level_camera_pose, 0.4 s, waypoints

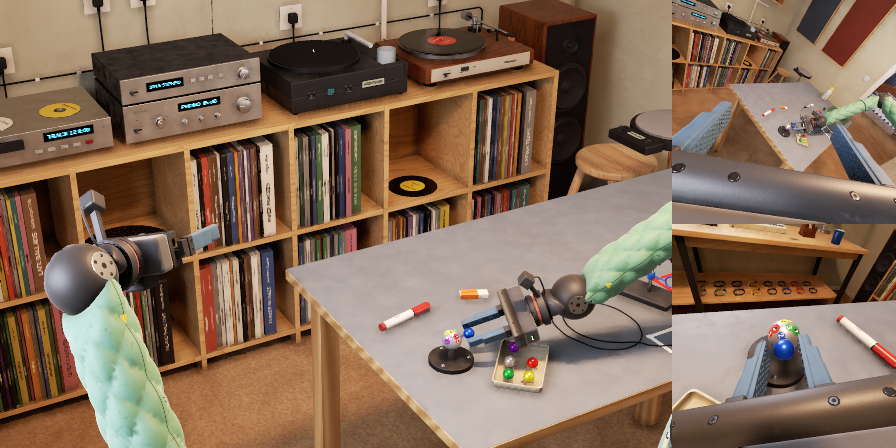R 250 1119 1724, -94 34 -6, -20 -38 91, 32. L -232 674 1286, 41 20 89, 89 -29 -34, 110. Camera 1185, -1 45 89, 100 1 0
R562780681406534494480462591032 L442668571541520589589471466110

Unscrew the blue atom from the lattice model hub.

R562779681406534494510545589032
